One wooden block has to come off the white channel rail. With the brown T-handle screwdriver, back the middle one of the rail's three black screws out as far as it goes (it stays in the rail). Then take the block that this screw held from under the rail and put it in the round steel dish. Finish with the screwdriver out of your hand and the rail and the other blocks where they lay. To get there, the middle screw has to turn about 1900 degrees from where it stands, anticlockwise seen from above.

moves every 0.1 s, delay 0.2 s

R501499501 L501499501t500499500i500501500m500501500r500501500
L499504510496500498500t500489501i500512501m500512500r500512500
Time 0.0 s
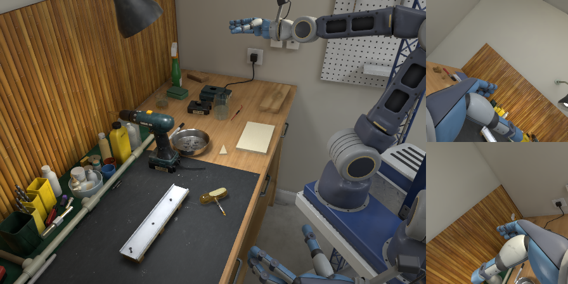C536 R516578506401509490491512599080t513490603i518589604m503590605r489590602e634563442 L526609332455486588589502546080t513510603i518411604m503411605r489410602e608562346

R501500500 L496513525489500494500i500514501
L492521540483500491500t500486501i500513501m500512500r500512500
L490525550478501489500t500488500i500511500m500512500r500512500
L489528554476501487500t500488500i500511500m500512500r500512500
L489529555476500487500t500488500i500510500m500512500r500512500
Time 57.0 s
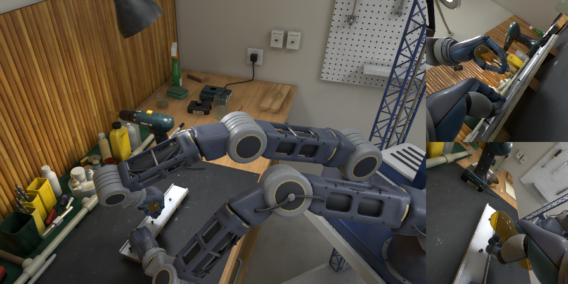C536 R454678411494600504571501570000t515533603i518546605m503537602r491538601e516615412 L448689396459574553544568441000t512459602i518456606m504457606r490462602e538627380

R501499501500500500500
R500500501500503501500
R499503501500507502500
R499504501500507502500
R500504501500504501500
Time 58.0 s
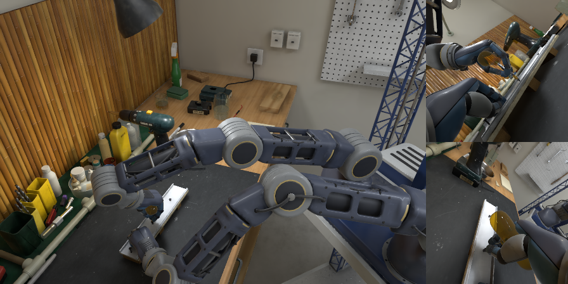C536 R453681412493600505578503562000t515533603i518546605m503537602r491538601e514619413 L448689396459574553544568441000t512459602i518456606m504457606r490462602e538627380

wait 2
R502506500
R502508500500498500500
R502509499500490500500
R502508499500480500500
R503508499500467499500t499512495m501500500e512472499
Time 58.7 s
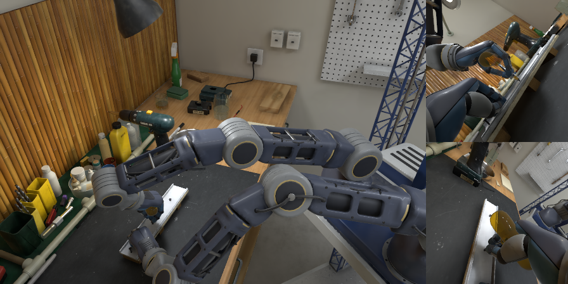C536 R453682412492600505578503563000t516534603i518546605m503536602r491538601e515619413 L448689396459574553544568441000t512459602i518456606m504457606r490462602e538627380

R503508499500457499500
R503508499500453499500
R502508499500452500500
R502508500500451500500
R503508500500451499500e517470515
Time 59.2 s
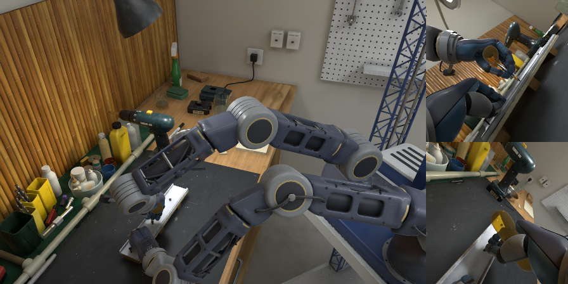C536 R454682411491600500528503596000t518534603i519546605m504536602r491538601e522602412 L448689396459574553544568441000t512459602i518456606m504457606r490462602e538627380

R503508500500451499500
R503508500500451499500
R503508500500451499500
R503508500500451499500
R504508501500451499500e506491526
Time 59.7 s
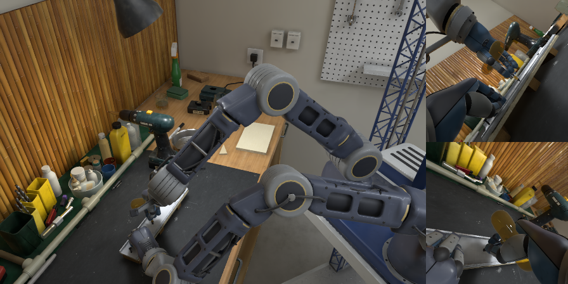C536 R454682411495600493438503578000t518534603i519546605m504536602r491538601e534583422 L448689396459574553544568441000t512459602i518456606m504457606r490462602e538627380

R504508501500452499500e501495530
R504508501500458499500e497500531
R504509501500463499500e492507540
R504510501500465499500e489517556
R503510501500467499500e486528570
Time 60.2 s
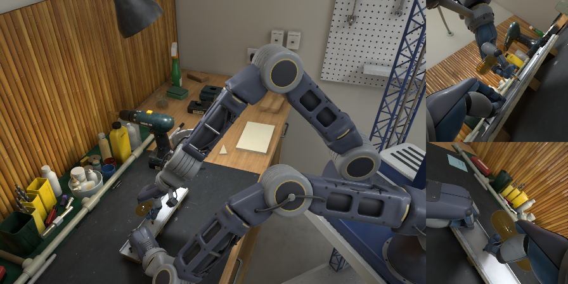C536 R455682411501600491401502515000t518534602i519546605m504537602r491538601e537580434 L448689396459574553544568441000t512459602i518456606m504457606r490462602e538627380

R503510501500468499500
R503509501500468499500
R503509501500465499500
R503508502500463499500
R503508502500460499500
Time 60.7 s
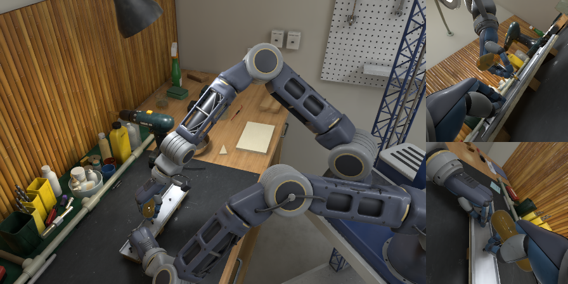C536 R455682411505600494409502458000t518534602i519546605m504536602r491538601e532594468 L448689396459574553544568441000t512459602i518456606m504457606r490462602e538627380

R502508502500456499500
R502508502500453499500e479563501
R502508502500451499500e476550483 L502507500
R501508502501451500500e475536469
R501508502501451500500e475526458
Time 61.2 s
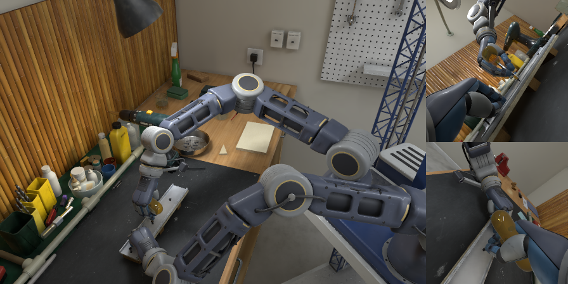C536 R454681412509600500470502405000t518534602i519547605m504537603r491538601e522630481 L448689396459574553544568441000t512459602i518456606m504457606r490462602e538627380

R501508502501451500500e475519449
R501508501501451500500 L501507501
R501508501501456500500
R501508501501465500500
R501505502502478500500
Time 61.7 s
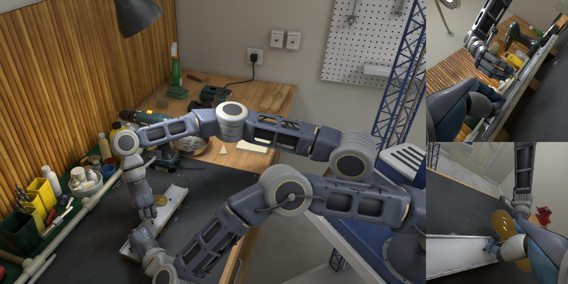C536 R454681412505600506553502415000t518534602i519547605m504537602r491538601e510637454 L448689396459574553544568441000t512459602i518456606m504457606r490462602e538627380

R502500502502495500500
R502495502501504500500
R502489502
R501487501500506500500
R501491500500517500500
